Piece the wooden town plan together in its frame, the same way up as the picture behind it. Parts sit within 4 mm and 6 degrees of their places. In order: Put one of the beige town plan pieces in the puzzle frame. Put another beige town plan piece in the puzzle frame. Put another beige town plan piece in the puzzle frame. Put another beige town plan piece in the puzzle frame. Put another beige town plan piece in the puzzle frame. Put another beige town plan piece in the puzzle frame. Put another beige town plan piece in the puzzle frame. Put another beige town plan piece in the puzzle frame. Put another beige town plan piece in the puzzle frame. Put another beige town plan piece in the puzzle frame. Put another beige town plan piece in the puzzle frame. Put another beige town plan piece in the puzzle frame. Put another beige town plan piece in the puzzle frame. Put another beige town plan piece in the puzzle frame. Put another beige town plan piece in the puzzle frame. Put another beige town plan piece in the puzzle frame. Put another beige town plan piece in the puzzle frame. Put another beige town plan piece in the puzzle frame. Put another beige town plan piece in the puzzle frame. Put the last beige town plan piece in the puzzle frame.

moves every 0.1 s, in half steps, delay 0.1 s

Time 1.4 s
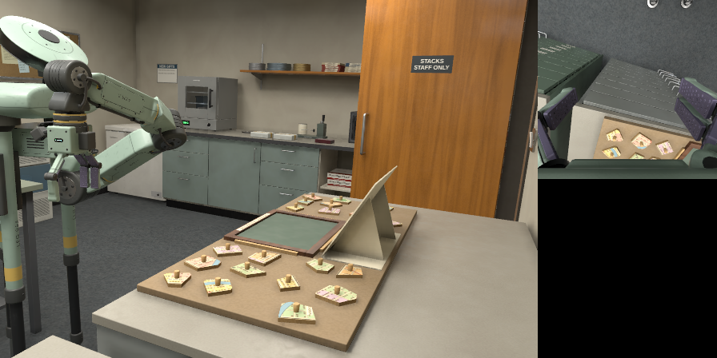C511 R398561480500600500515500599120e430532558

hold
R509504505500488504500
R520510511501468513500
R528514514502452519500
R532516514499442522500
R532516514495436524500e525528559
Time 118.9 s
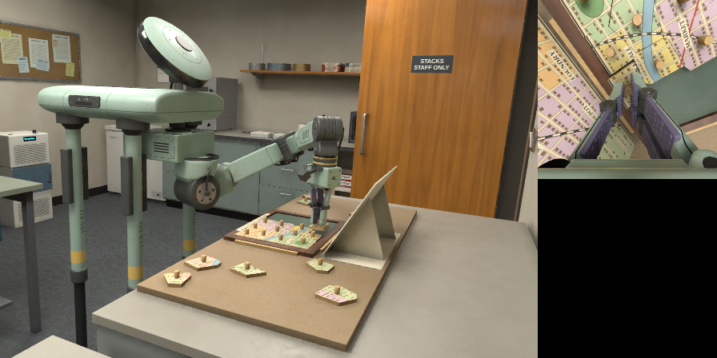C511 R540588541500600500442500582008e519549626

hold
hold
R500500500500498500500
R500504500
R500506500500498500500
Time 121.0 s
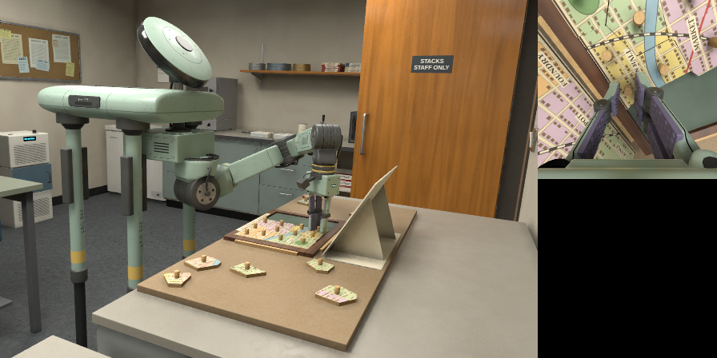C511 R540591541500600500441500581019e520551627

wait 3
R499476498500502500515
R493452490500504500500
R472452460500512500500
R449466431500520500500
R439484414500524500500
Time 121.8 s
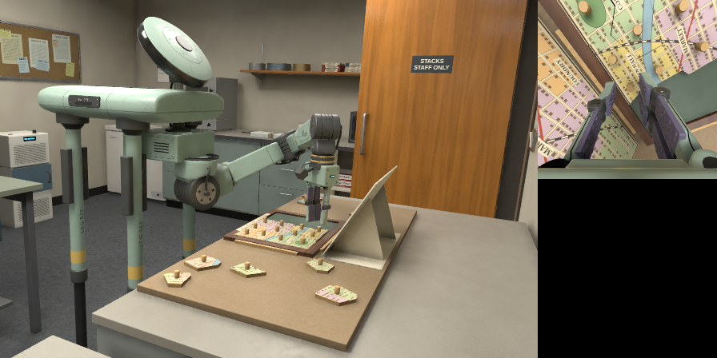C511 R535583535500600500447500585034e522545619

R431494407500528500500
R429500403500530500500
R428500401500532500500
R429500403498534501500
R429500403498534501500
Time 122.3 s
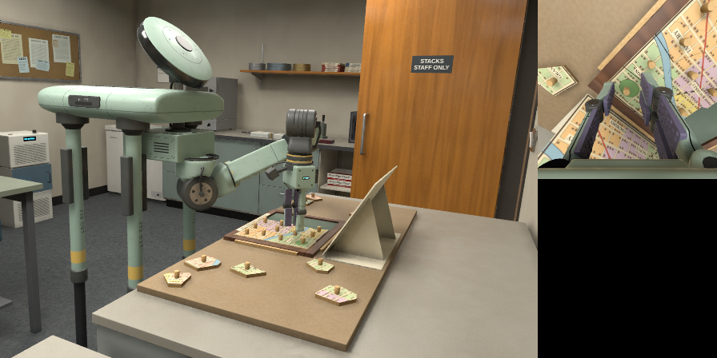C511 R517581509500600501473500596034e529540592

R431500407498532501500
R430500405498532501500e494488394
R435500409498530501500
R440500416498528501500
R453502434498526501500
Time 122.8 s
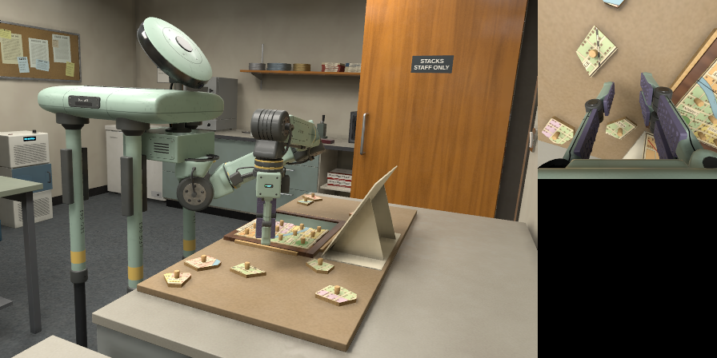C511 R500581485500600501500499600034e529538569

R467502454497520499500
R485500478497510499500
R497500493498504501500
R500500500
R500500500500500500500
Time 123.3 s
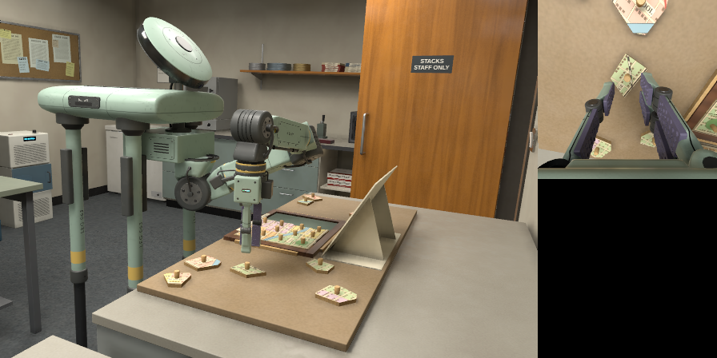C511 R492581474500600500515500599034e526538556

hold
R500502500500500500487
R500514500
R500530500
R500540500
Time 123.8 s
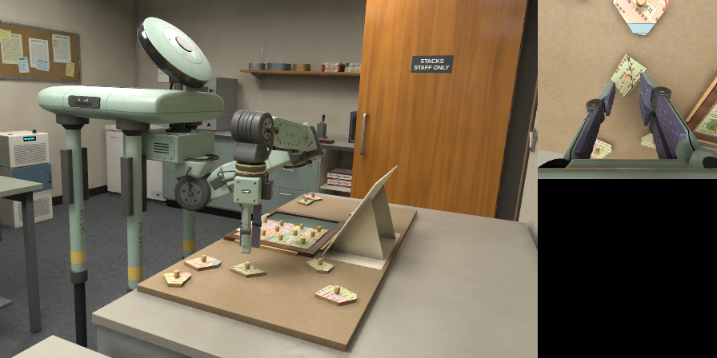C511 R492583474500600500515500599026e527540556

R500542500
R500534500
R500522500
R500510500
hold
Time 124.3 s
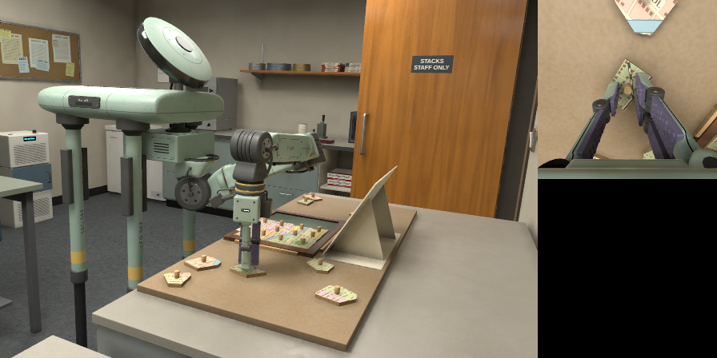C511 R492592474500600500515500599021e529543556

R500500500
R500500500500500500479
hold
hold
hold
hold
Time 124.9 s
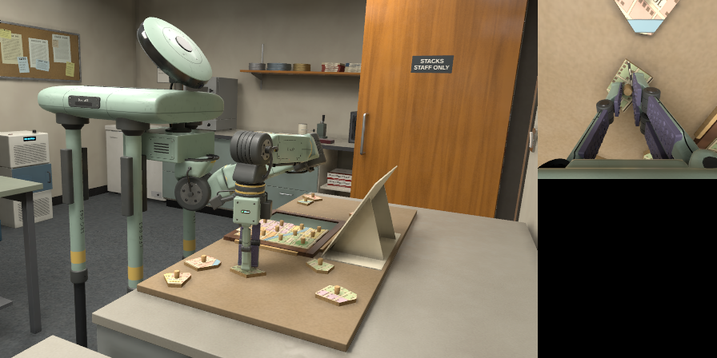C511 R492592474500600500515500599010e529543556

hold
hold
hold
hold
hold
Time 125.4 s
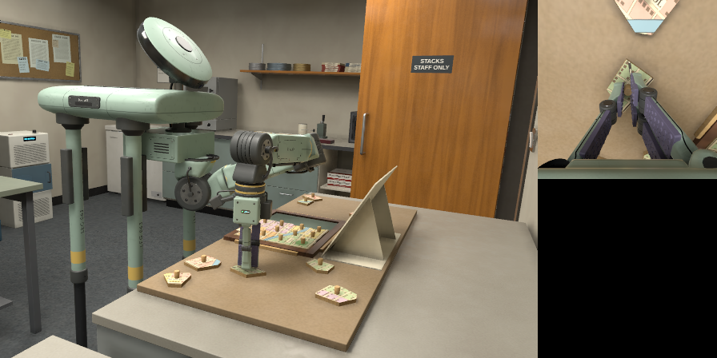C511 R492592474500600500515500599008e529543556

R500482500
R502464504500498500500
R506452531500484500500
R510452562500470500500e510494553
R517468592500456500500e517504583
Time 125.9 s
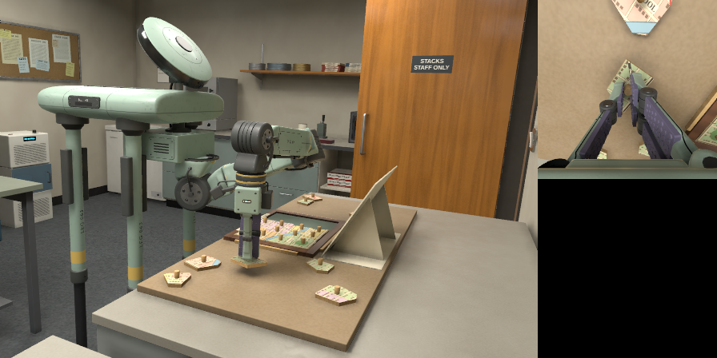C511 R493586477500600500510500600008e528540559

R521488610503444501500
R521496618503436501500
R521498618503430501500
R522500620503426501500
R523502622501424502500
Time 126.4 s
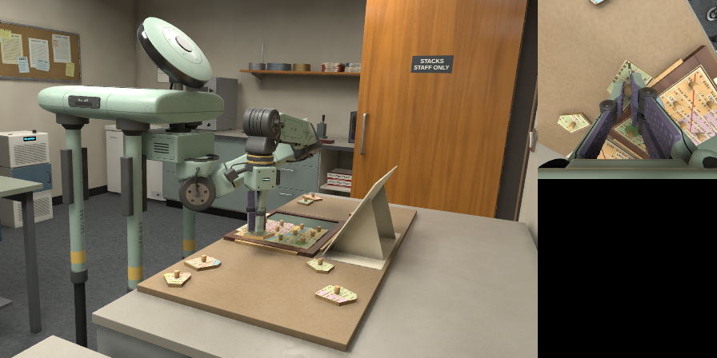C511 R498581506501600499458501591008e529538589

R521502623501422502500
R519500619503424501500
R522500620503424501500
R522500620503426501500
R521502618503432501500
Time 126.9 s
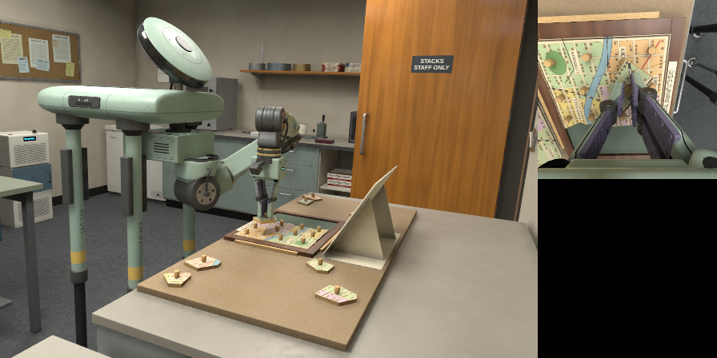C511 R503581539501600499408501540008e513539627

R520504621503436501500e392520607
R520510610501444502500e387518592
R516518594501454502500e402522569
R510528557502472499500
R505534524
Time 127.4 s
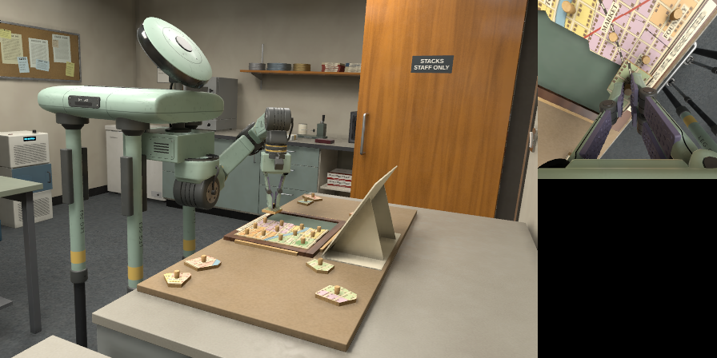C511 R508584571500600499401500483008e483547655

R503524505
hold
hold
R500500500
hold
R500502500500502500500
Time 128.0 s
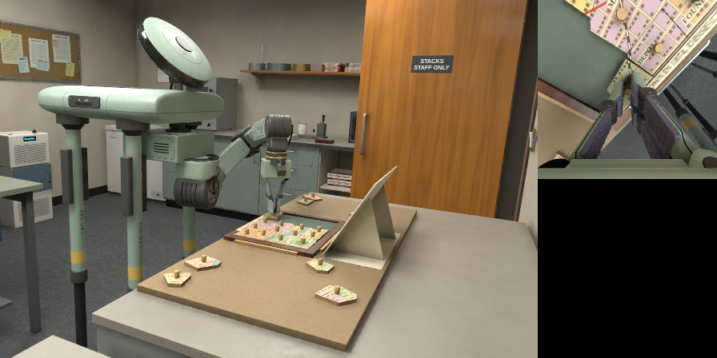C511 R509588572500600500402500482008e483548656

R500506500501506502500
R500508500
R500510500
R498510501
R497508499
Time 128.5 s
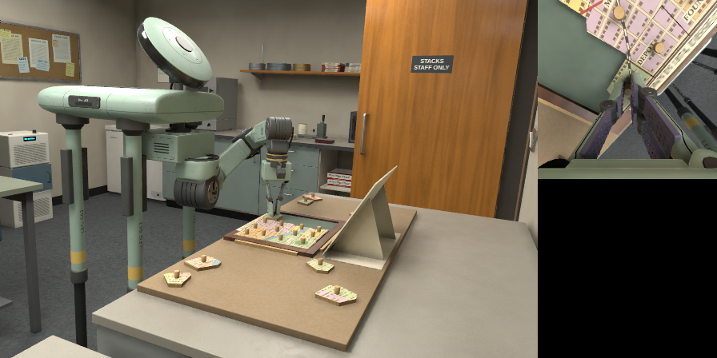C511 R508590572500600501401500484008e484550656

R497506499
R497504499
hold
hold
hold
R500502500500500500511
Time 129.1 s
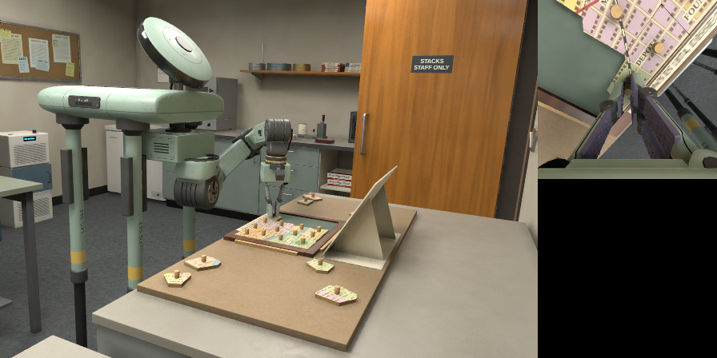C511 R508591572500600500401500484008e484550656

hold
hold
hold
hold
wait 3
R500474496500500500515
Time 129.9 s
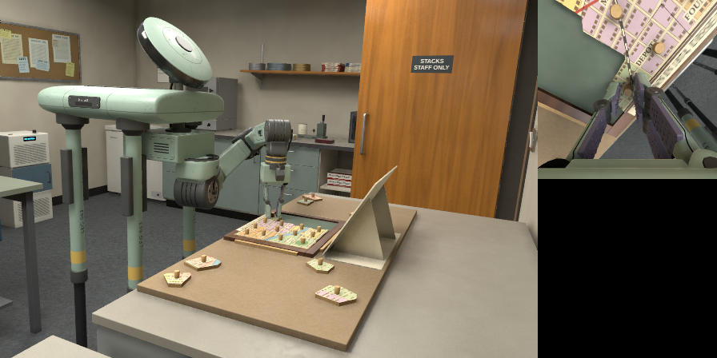C511 R508591572500600500401500484019e484550656

R504450485
R512452450500502500500
R520468413e580454431
R526484388500502500500e605464408
R528494378499504498500e600468399
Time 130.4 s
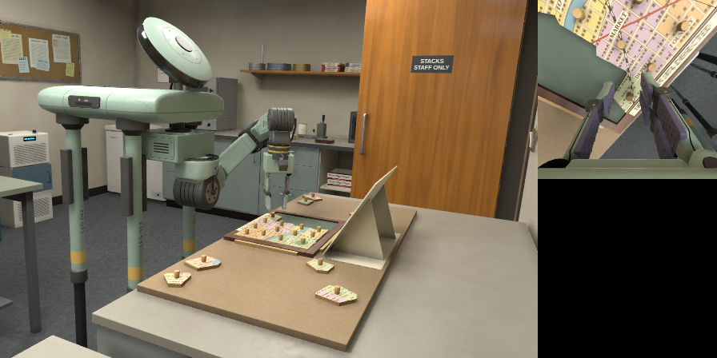C511 R510582561500600501401500485034e493541647

R527498376499504498500e599484388
R528500378497504499500e598508385
R528502378497504499500e585514382
R528502378e562500379
R526500379499504498500e555512378
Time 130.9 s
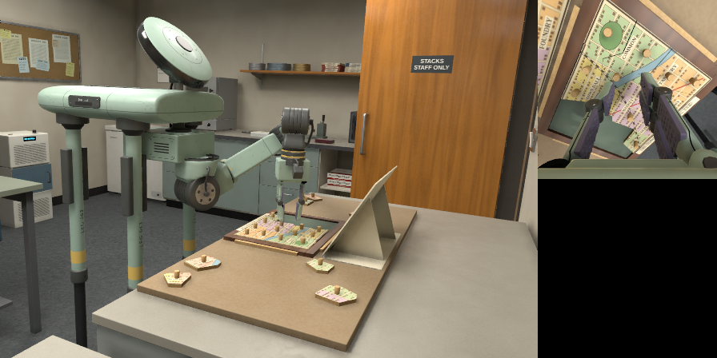C511 R519581525499600501401500489034e523538610

R528500378497504499500e547520376
R529502375497504499500e531512379
R528502378499504498500
R528500378499504498500
R529502380497504499500
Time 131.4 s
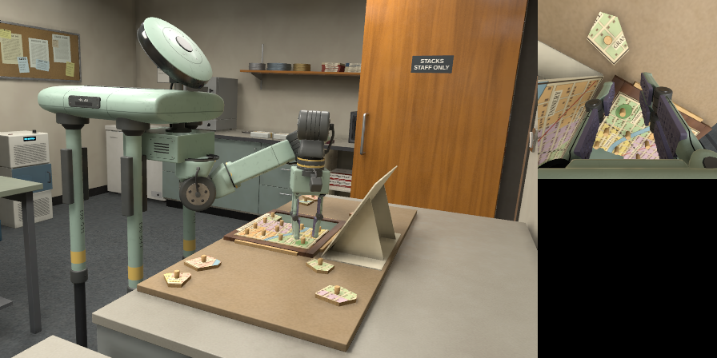C511 R527581492499600501400499492034e530540576

R529502380496504497500
R528502378496504497500
R526502383
R526502392499504498500
R522502416
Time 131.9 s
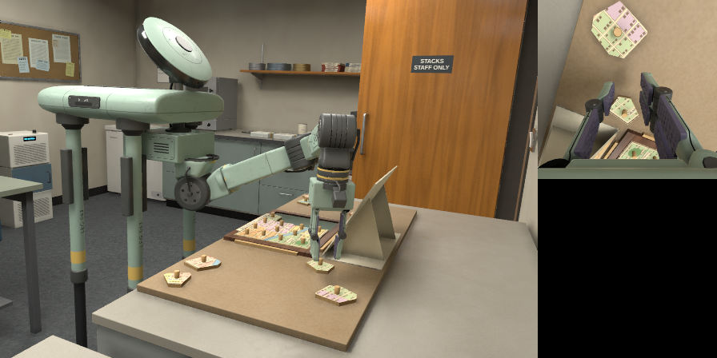C511 R535581460499600501400499495034e524543543

R515502439496502497500
R509502469496502497500
R505502491
hold
hold
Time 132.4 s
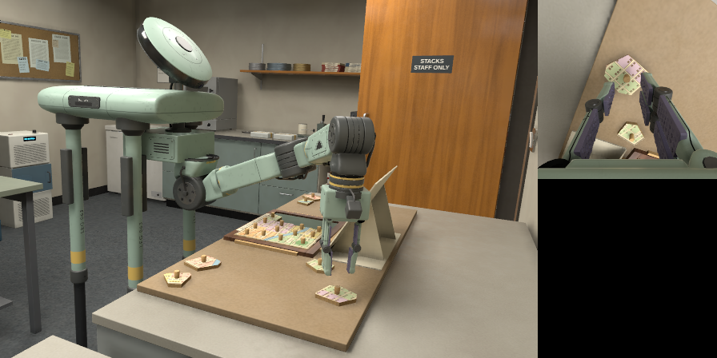C511 R537581449499600500400499497034e520544534

R503516501500500500487
R503530501
R502542499
R500542500
R500534500
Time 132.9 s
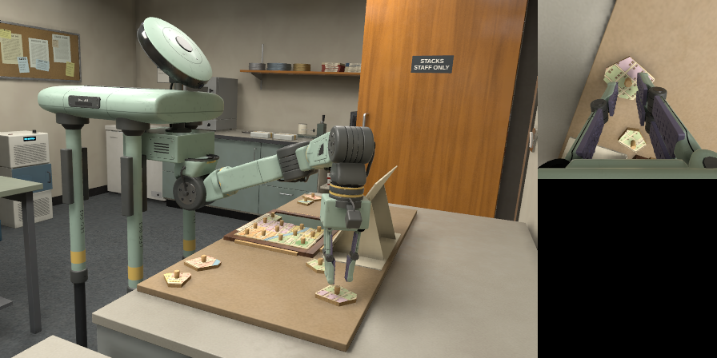C511 R538588449500600500400500498021e522548536

R500522500
R500512500
hold
hold
R500500500500500500479
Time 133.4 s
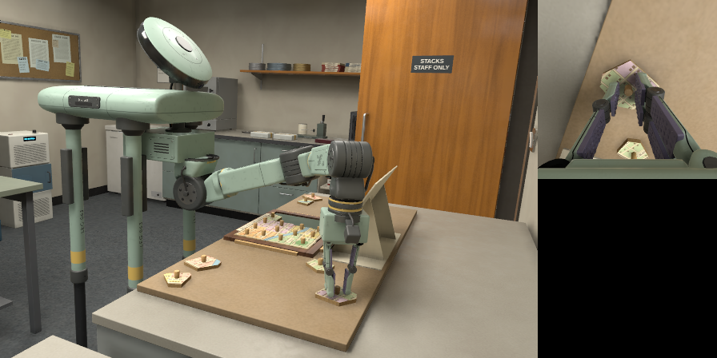C511 R538592449500600500400500498021e523549536

hold
hold
hold
hold
hold
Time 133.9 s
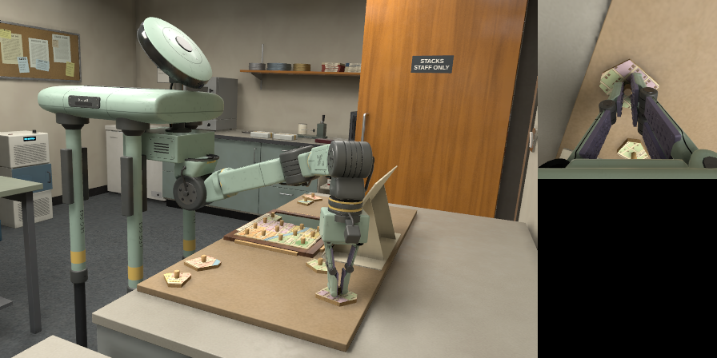C511 R538592449500600500400500498009e523549536

hold
hold
hold
hold
R500482500
R500464504
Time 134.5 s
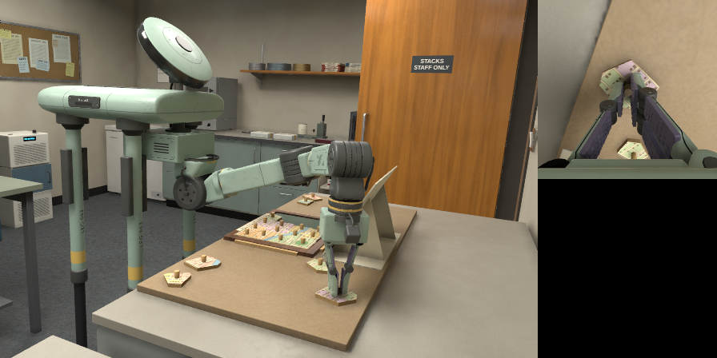C511 R538592449500600500400500498008e523549536

R492452526500498500500
R484454554500496500500
R478466584500492500500
R471484602500490500500
R469494612501490502500
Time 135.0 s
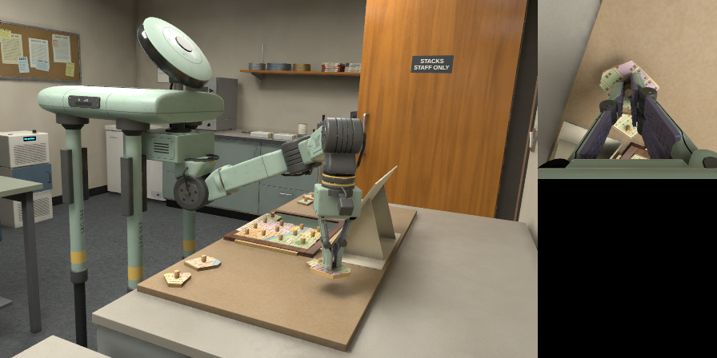C511 R534582463501600499400501493008e527541554

R469498612504490503500
R470500614504490503500
R473502615502490504500
R478500617502490504500
R484500619503490501500
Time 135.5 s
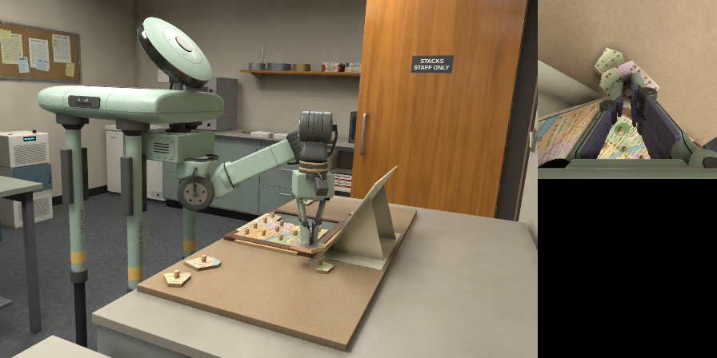C511 R526581490501600499401501485008e530539579

R490500618503490501500
R494500618502490504500
R494500618502488504500
R495500620503488501500e468526609
R496500617503490501500e461530605
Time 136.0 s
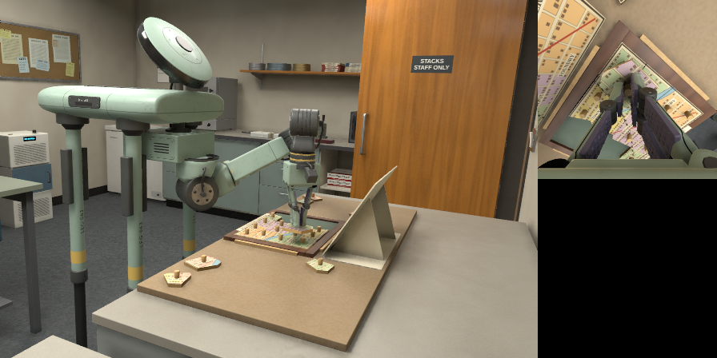C511 R523581525501600499403500474008e522542616

R497502619501490502500
R497502619501488502500e433522605
R497502614503488501500e415506600
R495510606503490501500e413508588
R497520590503492501500e413500573
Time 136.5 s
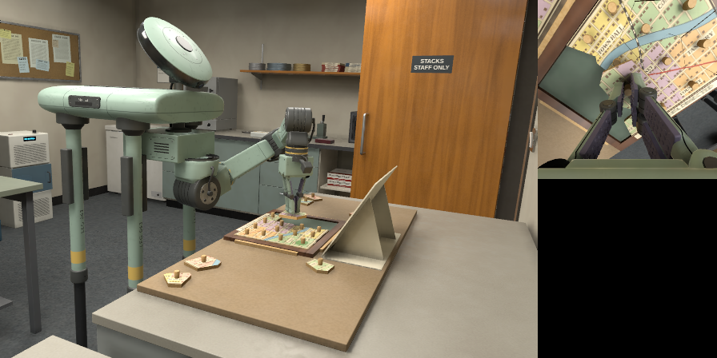C511 R521582556501600500406501465008e503548644

R500528555e441502548
R499530521e478508519
R500522504e496508506
R502508499e499502503
hold
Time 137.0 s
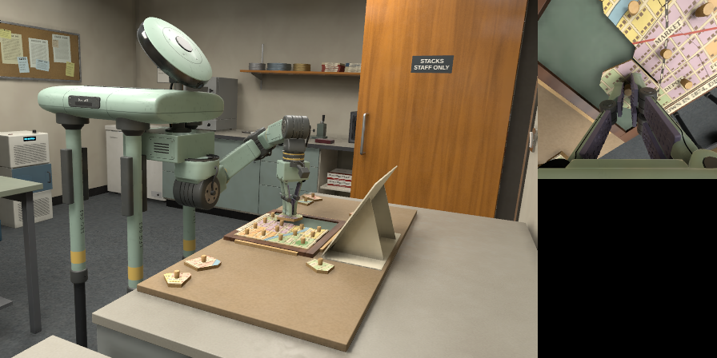C511 R521588566500600501407500462008e495549650

R500500500
hold
R500502500
R497504499498498501500
R497508499
R500510500
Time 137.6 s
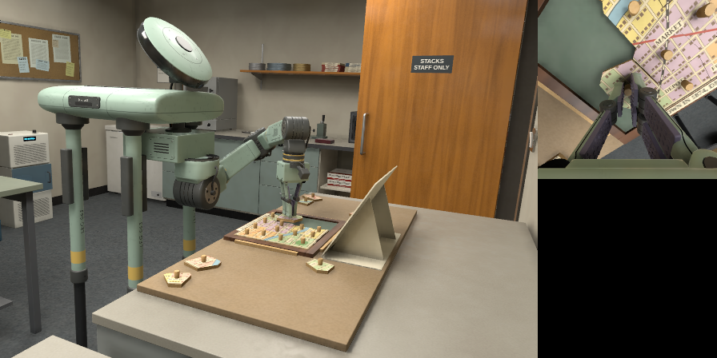C511 R521589566500600500408500462008e495549650

R500510500
R497508499
R497506499
R500504500
R500502500
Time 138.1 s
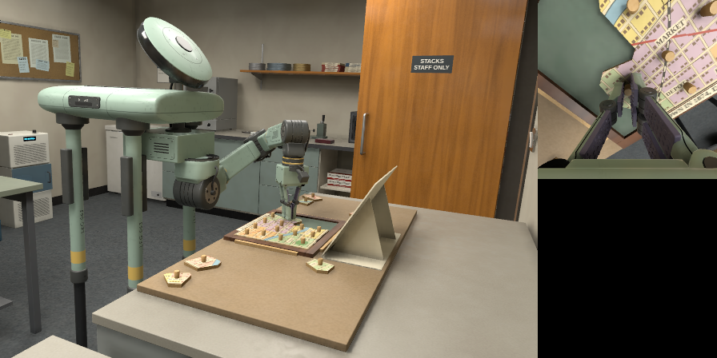C511 R520591566500600500408500461008e495550650

hold
hold
R500500500500500500511
hold
hold
hold
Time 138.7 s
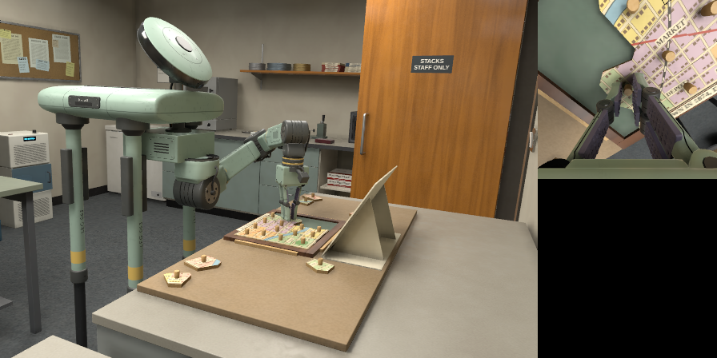C511 R520591566500600500408500461018e495550651

hold
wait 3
R503476501500498500515
R511454504500492500500
R540454519500478500500
R573466536500462500500
